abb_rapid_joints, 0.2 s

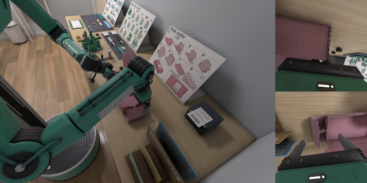R joints 23 31 -25 96 42 -100 12, 561 -289 99, 3 8 -100, -24 97 8, 110. L joints 22 13 -68 94 -23 -79 79, 536 8 31, 75 11 -66, -14 99 1, 9. Torso joints 826. Base. Camera 421 -621 569, 26 63 -74, 94 -32 5
T_ROB_R: MoveAbsJ [22.9,31.1,-24.7,96.4,41.6,-100.4,12.1], vmax, fine, tool0;
T_ROB_R: g_MoveTo 110.0;
T_ROB_L: MoveAbsJ [22.0,13.0,-68.0,93.9,-22.6,-78.6,78.9], vmax, fine, tool0;
T_ROB_L: g_MoveTo 9.0;
Set_torso [825.7];
Set_base [0.0,0.0,0.0];

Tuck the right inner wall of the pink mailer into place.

T_ROB_R: MoveAbsJ [22.9,29.4,-23.6,94.1,40.2,-99.6,16.9], vmax, fine, tool0;
T_ROB_L: MoveAbsJ [21.9,13.1,-68.3,92.5,-22.7,-77.0,79.4], vmax, fine, tool0;
T_ROB_L: g_MoveTo 0.0;
Set_torso [824.9];
Set_base [0.0,-0.1,0.0];
